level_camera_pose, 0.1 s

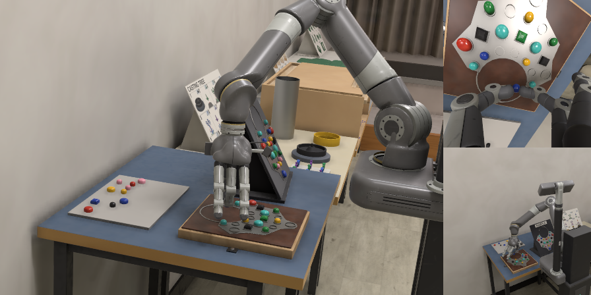R 61 617 1561, 0 99 -14, 6 -14 -99, 8, tips 0 -18 158, 30 111 167, 0 13 161, -30 113 166. Camera 1525, 2 29 96, 100 -8 0
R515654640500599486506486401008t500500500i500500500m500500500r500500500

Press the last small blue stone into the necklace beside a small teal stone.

R520657633502599486513486402000t500503499m500496498
